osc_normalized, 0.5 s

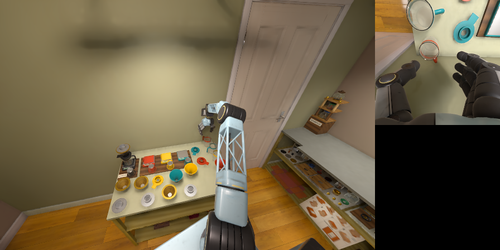R 833 -476 206, 10 0 -99, 27 96 3, 86, tips 0 -56 176, 30 54 178, 0 54 178, -30 54 178. Base. Camera 19 162 1000, 73 -38 -58, -46 -89 0

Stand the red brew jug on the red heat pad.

[-0.011, -0.156, -0.018, -0.025, -0.020, -0.008, -0.14, 0.000, 0.000, 0.000, 0.000, 0.000, 0.000, 0.000, 0.000, 0.000, 0.000, 0.000, 0.000, 0.000, 0.000, 0.000]
